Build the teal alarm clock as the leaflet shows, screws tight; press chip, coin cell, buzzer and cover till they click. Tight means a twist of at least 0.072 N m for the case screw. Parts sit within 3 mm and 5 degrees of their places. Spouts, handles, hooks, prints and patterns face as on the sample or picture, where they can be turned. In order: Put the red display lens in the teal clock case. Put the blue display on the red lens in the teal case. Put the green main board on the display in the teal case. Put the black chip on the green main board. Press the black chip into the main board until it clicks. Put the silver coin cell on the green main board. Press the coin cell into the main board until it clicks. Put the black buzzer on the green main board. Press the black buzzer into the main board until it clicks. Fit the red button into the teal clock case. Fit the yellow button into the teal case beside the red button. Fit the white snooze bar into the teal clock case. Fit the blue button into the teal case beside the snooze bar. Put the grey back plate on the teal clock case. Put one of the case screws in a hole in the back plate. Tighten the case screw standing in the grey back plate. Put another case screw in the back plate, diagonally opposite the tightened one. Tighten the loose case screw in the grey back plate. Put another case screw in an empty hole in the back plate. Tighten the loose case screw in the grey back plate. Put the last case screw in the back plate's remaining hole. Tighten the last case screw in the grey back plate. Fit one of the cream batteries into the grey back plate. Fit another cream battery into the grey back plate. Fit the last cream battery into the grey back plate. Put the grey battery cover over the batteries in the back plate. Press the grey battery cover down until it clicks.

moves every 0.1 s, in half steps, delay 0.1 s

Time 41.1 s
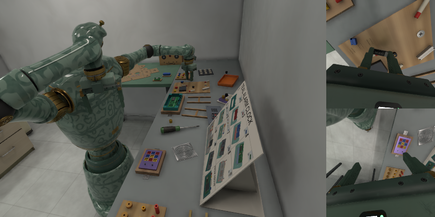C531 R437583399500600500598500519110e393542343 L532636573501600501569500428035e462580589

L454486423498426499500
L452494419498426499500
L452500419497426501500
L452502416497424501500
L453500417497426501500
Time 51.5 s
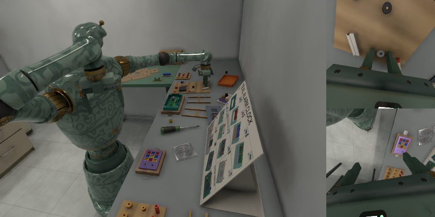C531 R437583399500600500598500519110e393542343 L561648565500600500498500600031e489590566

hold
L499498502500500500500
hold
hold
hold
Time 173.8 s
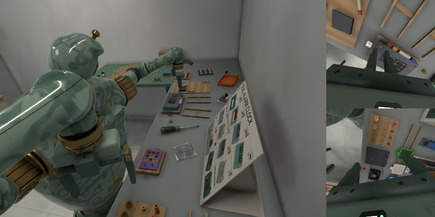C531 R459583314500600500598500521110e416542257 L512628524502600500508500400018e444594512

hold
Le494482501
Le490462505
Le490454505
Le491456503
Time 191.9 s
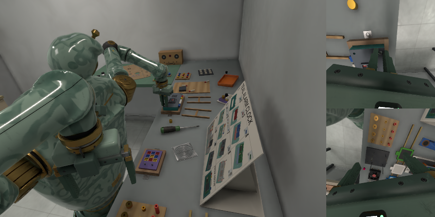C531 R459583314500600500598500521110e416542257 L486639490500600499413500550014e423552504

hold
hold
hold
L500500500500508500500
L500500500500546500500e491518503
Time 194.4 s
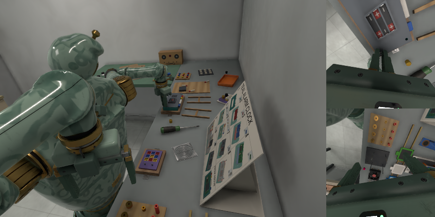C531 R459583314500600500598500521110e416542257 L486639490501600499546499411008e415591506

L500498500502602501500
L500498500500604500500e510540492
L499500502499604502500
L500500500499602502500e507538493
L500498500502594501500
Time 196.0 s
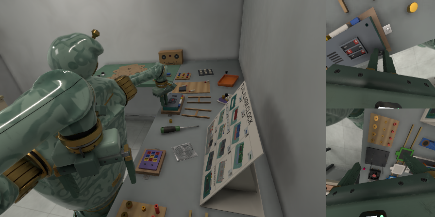C531 R459583314500600500598500521110e416542257 L485639490500600499425500433014e418606503

L500498500501398498500
L500500500499398497500e490466505
L500500500499398497500
L499500502501398498500e494460506
L500498500501400498500e500464504
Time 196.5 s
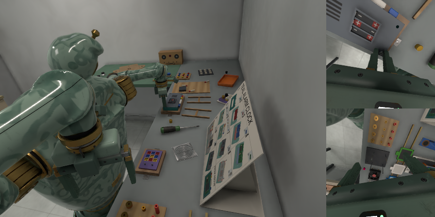C531 R459583314500600500598500521110e416542257 L485639490501600499504499400014e415594506

L500498500499398497500
L500500500499396497500e496464502
L497500501500398500500
L500500500500400500500e502460504
L500498500499398497500e500464500
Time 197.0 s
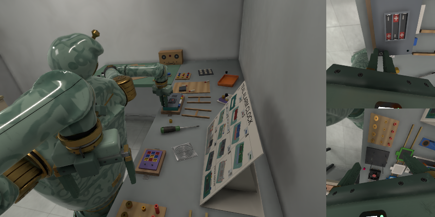C531 R459583314500600500598500521110e416542257 L485639490501600500585499448014e415583507

L500498500499396497500e500464500
L497500501500398500500e504462500
L500500500500396500500
L500500500501396498500e506462499
L498500499499398497500
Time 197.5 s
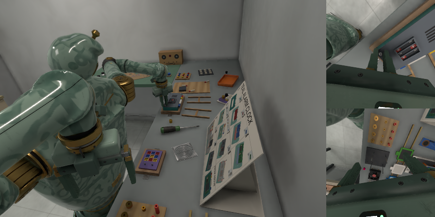C531 R459583314500600500598500521110e416542257 L485639490500600500586500551014e416572507

L498498499499398497500e505466496
L499498502498396499500
L499500502498396499500e509466497
L500500500500396500500e508470498
L500500500501400498500
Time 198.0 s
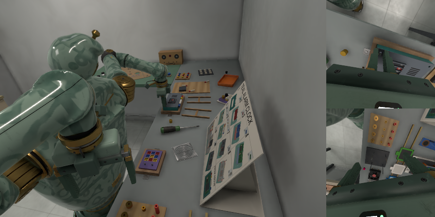C531 R459583314500600500598500521110e416542257 L485639490500600500515500599014e418562506

L500500500501400498500e512464493
L498498499498396499500
L498498499498404499500e510470492
L498500499500442500500
L500500500500480500500
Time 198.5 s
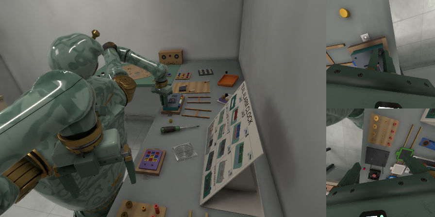C531 R459583314500600500598500521110e416542257 L485639490500600499426500568014e422553504

hold
L499500502501502498486
hold
L497500501500500500500
hold
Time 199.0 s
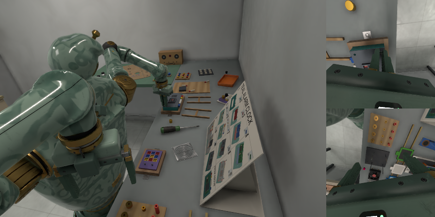C531 R459583314500600500598500521110e416542257 L486639490500600500416500555008e422552504

L497500501500508500500
L497500501499544502500e492516505
L497500501499584502500
L497498501500602500500e486534507
L497498501502604501500e486540507
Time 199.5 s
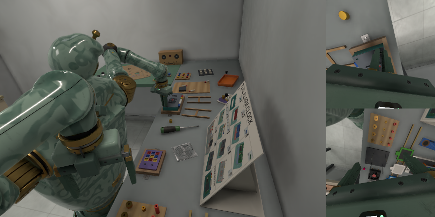C531 R459583314500600500598500521110e416542257 L486639490500600499438501578008e421555505

L496500502502606501500
L496500502501604503500e490536505
L496498502501604503500
L498498503502606501500e491538503
L498500503502606501500e491542503
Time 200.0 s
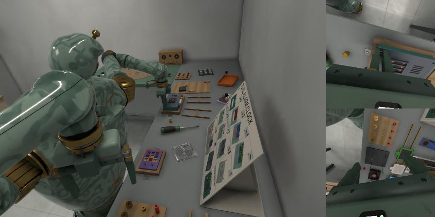C531 R459583314500600500598500521110e416542257 L486639490500600499532501595008e418565506

L498500503502606501500e492540502
L498500503502606501500e492538502
L497500505502604501500e493540500
L497498505502604501500e496540500
L498498506502604501500e498540499
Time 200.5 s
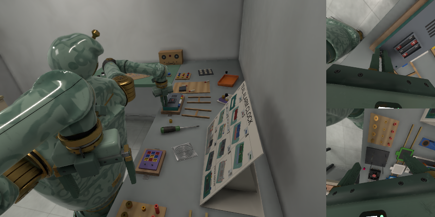C531 R459583314500600500598500521110e416542257 L486639489501600499597499525008e415576507

L500500504502604501500
L500500504502606501500e501538498
L500500504502604501500e498548496
L500498504502604501500
L500498504502604501500e498540496
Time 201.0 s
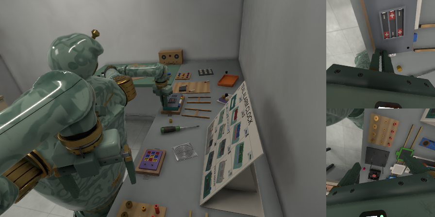C531 R459583314500600500598500521110e416542257 L485639489501600499574499432008e415587506

L500500504502604501500
L501500503502604501500e506544494
L501498503500604500500
L501498503500606500500e505544492
L499498502502604501500
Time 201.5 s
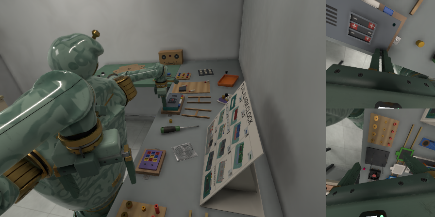C531 R459583314500600500598500521110e416542257 L485639490501600499483499401008e416598505

L499498502502604501500e513538491
L499498502501596503500
L499498502500560500500
hold
hold
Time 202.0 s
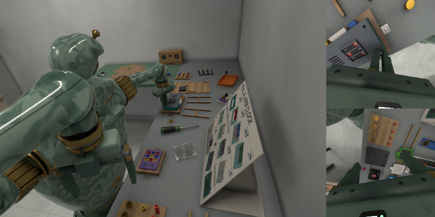C531 R459583314500600500598500521110e416542257 L485639490500600499415500448008e418607503

hold
L500498500502500501510
L499498502502500501506
hold
L498500499
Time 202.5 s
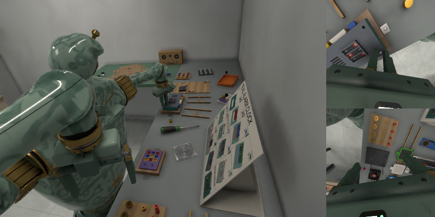C531 R459583314500600500598500521110e416542257 L485639490500600499414500449014e418606503

L498500499498476499500e498498499
L500500500499434497500
L500500500501404498500e493470507
L500500500500396500500
L500500500499396497500e491462506
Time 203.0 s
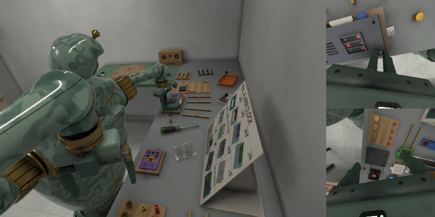C531 R459583314500600500598500521110e416542257 L485639490500600499443500418014e417603504

L500498500501396498500
L500498500501396498500e493462507
L500500500499398497500
L500500500499396497500e495462504
L500498500501398498500e500462504
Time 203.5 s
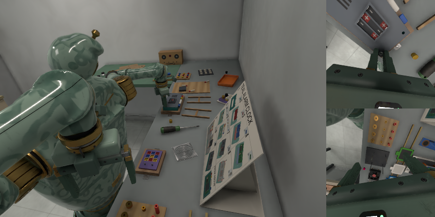C531 R459583314500600500598500521110e416542257 L486639490501600499529499404014e415591506

L500500500500396500500
L497500501498396499500e499462502
L497498501499396497500
L500500500501396498500e502464501
L500500500500396500500
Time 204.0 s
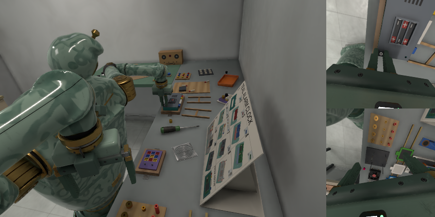C531 R459583314500600500598500521110e416542257 L485639490501600499598499482014e415580507

L500500500498396499500e503462499
L499500502499396497500e504466498
L497498501501394498500e506464499
L498500499500398500500
L500500500498398499500e509464497
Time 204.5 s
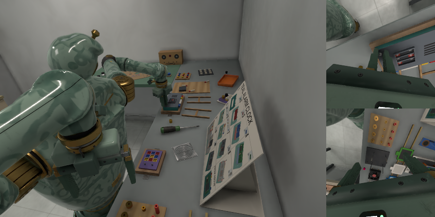C531 R459583314500600500598500521110e416542257 L485639490500600500567500574014e416570507

L500500500501396498500e508468495
L500500500501396498500
L500500500499396497500e510466495
L500500500498396499500
L499500502498396499500e513468494
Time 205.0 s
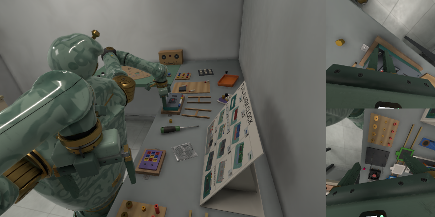C531 R459583314500600500598500521110e416542257 L485639490500600500475500597014e419559505

L500500500500398500500
L500500500501418498500e510476492
L499500502501462498500
hold
L499500502500500500500
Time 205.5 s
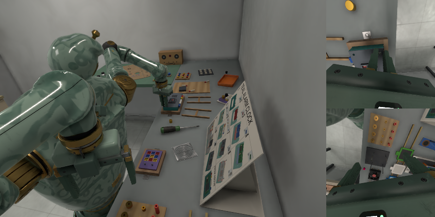C531 R459583314500600500598500521110e416542257 L485639490500600500415500552014e422552504

L500500500500500500486
hold
L497500501
hold
L497500501500524500500
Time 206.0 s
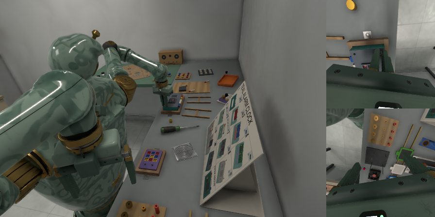C531 R459583314500600500598500521110e416542257 L486639490500600500415501552008e422552504

L497500501499566502500e491524506
L497500501501596503500
L497500501502606501500e486536507
L496500502502606501500e486540507
L496500502501604503500e488538507
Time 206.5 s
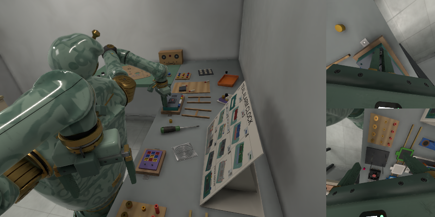C531 R459583314500600500598500521110e416542257 L486639490500600500462501592008e420558505

L498500503501606503500
L498500503502604501500e491536503
L498500503502604501500e488542504
L498500503502606501500e491540503
L498500503502606501500e492538502
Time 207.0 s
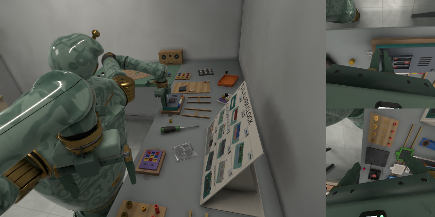C531 R459583314500600500598500521110e416542257 L486639490501600499556501583008e417568507

L498500503502606501500e494538501
L498500503502606501500e494538501
L498500503503606499500e491540499
L498500503503606499500e497540498
L500500504502606501500e498540499
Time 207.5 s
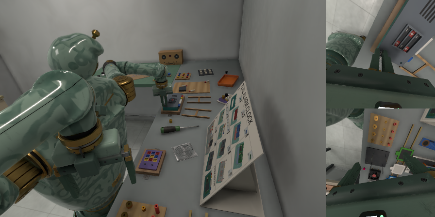C531 R459583314500600500598500521110e416542257 L486639489501600498600499497008e415579507

L500500504502606501500e501540498
L500500504503604499500e498542496
L500500504503604499500e503542495
L500498504502606501500e500544496
L500498504502606501500
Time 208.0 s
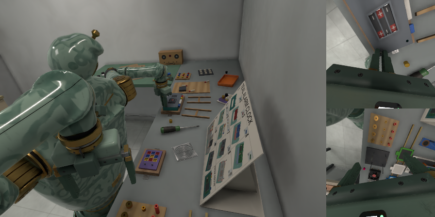C531 R459583314500600500598500521110e416542257 L485639490500600499552499414008e415590506

L501500503502604501500e503542495
L499500502500604500500
L499498502500606500500e507542493
L499498502502606501500
L499498502502604501500e510538492
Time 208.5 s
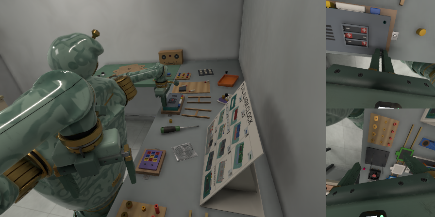C531 R459583314500600500598500521110e416542257 L485639490500600498455499411008e416601504

L499500502502580501500
L499500502500538500500
hold
hold
hold
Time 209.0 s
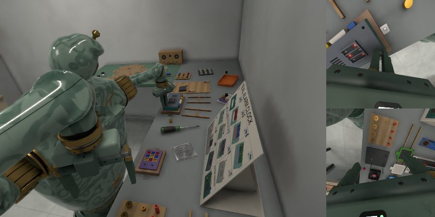C531 R459583314500600500598500521110e416542257 L486639490501600499414500449008e418607503

L499498502502498501510
L499498502502498501506
hold
hold
L501500498500476500500
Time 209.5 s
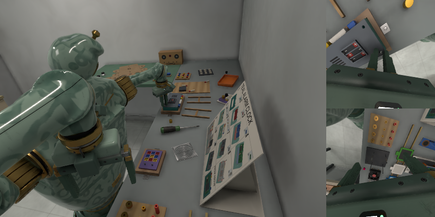C531 R459583314500600500598500521110e416542257 L485639490500600499414500449014e418607503

L500500500501434498500e495482504
L500500500499404497500
L498500499499396497500e491464506
L500500500501396498500
L500500500501396498500e496460507
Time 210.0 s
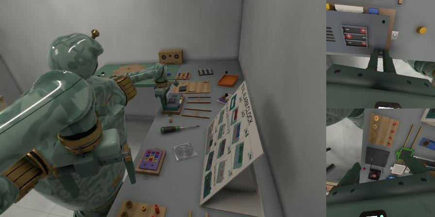C531 R458583314500600500598500521110e416542257 L485639490500600499461499408014e416600505

L499500502499398497500
L499500502499396497500e495462504
L500500500500398500500e501464506
L500500500500396500500
L499500502499396497500e499460502
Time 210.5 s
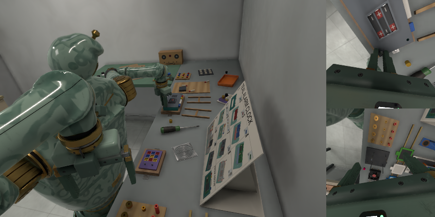C531 R459583314500600500598500521110e416542257 L486639490500600499564499423014e415589506

L499500502499396497500e500466500
L500500500501396498500e502464501
L500500500501396498500
L500500500501396498500e504462500
L500500500498398499500
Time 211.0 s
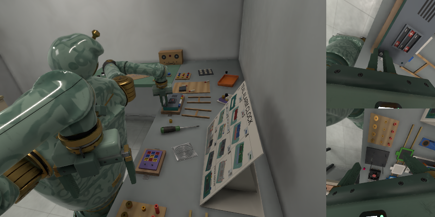C531 R459583314500600500598500521110e416542257 L485639490501600500599499513014e415577507

L500500500498396499500e506464499
L500500500501394498500
L500500500501398498500e508466498
L500500500498396499500
L500500500498394499500e509468497
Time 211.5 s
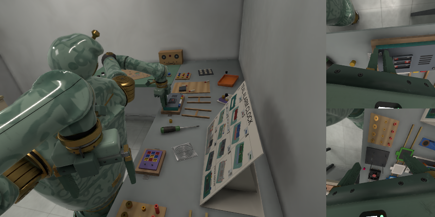C531 R459583314500600500598500521110e416542257 L485639490500600500543500590014e417567507

L500500500501398498500
L500500500501398498500e510468495
L499502502498396499500
L499502502499396497500e512468493
L500500500501396498500
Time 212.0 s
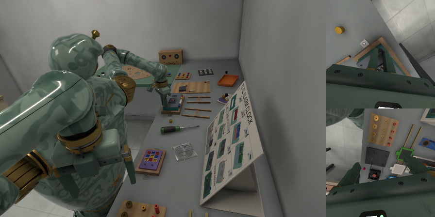C531 R458583314500600500598500521110e416542257 L485639490500600499448501585014e420557505

L502502501500418500500e512476496
L501502503500462500500
L499502502500490500486
hold
L499502502500502500500
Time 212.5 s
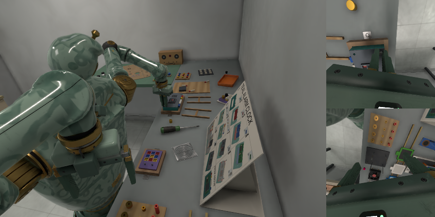C531 R459583314500600500598500521110e416542257 L486639490500600499414500551008e423552504

hold
L499500502500510500500
L499500502500546500500
L499502502500584500500e487530509
L499500502502602501500e485540509
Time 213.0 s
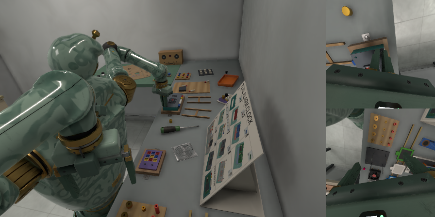C531 R459583314500600500598500521110e416542257 L486639490500600499423501563008e422553504

L499500502502604501500
L499500502502606501500e488538507
L501500503502604501500
L501500503500604500500e490538505
L501500503502604501500e491542503
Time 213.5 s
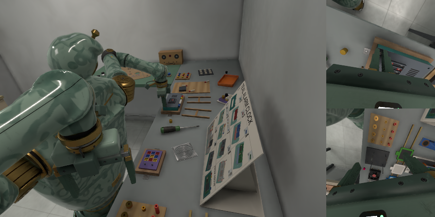C531 R459583314500600500598500521110e416542257 L485639490500600499520501598008e418562506

L499500502502604501500e491540503
L499500502502604501500e493538503
L499500502502604501500
L499500502502604501500e494538501
L499500502502604501500
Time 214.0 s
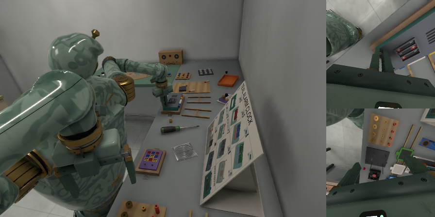C531 R459583314500600500598500521110e416542257 L486639490500600499593500536008e416573507

L499500502502604501500e496540500
L499500502502604501500
L499500502502604501500e497542498
L499500502502604501500
L499500502500604500500e500544496
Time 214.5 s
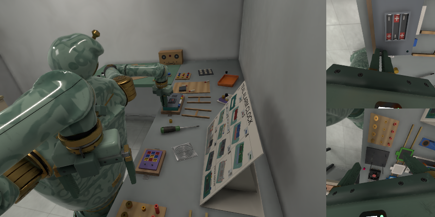C531 R459583314500600500598500521110e416542257 L486639490500600499586499450008e415584507

L499500502500602500500
L499500502502604501500e503544495
L499500502502606501500
L499500502499606502500e506540494
L499500502499604502500e507542493
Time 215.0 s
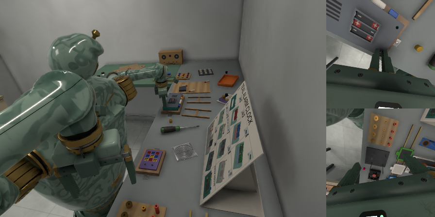C531 R459583314500600500598500521110e416542257 L486639490501600499494499400008e415595506

L499500502502604501500
L499500502502606501500e508540491
L499500502499598502500
L499500502499558502500
L500500500500520500500
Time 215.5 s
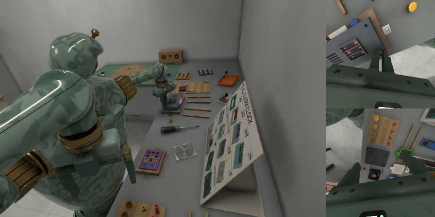C531 R459583314500600500598500521110e416542257 L485639490500600499417499445008e418605503

L500500500
hold
L500500500500500500510
hold
hold
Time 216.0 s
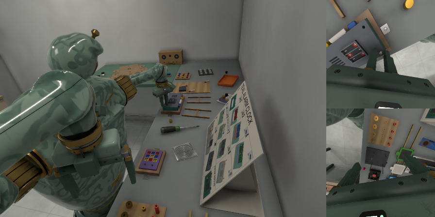C531 R459583314500600500598500521110e416542257 L486639490500600499414500448018e418606503

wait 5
L498502499
hold
hold
hold
L500486500500496500500e504490505
L505470496500488500500e507472514
L530462486500468500500e536448528
L560464474500446500500e570440538
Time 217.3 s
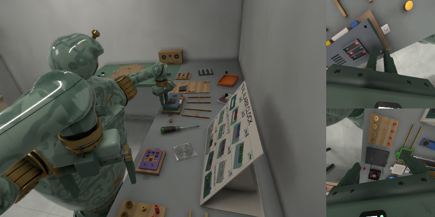C531 R459583314500600500598500521110e416542257 L486636489500600499417500445018e419603505

L584478466501436498500
L595490459499434497503
L598496459499434497500
L601500458499434497500e614468504
L601502458499436497500e611478493
